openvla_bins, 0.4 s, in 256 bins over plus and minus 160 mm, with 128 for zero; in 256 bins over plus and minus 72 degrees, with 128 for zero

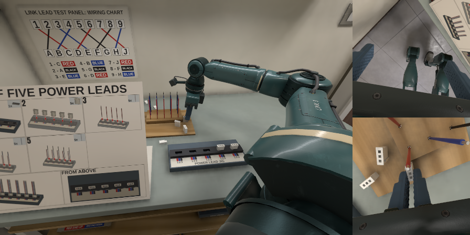R 49 -6 642, -14 80 58, 11 -57 81, 9. L -463 69 135, 0 82 58, 73 -39 56, 110. Base. Head -43 35. Camera 404, 0 -82 -58

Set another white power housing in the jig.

137 128 93 128 125 126 0 128 128 128 128 128 128 255 128 128 128 128 128
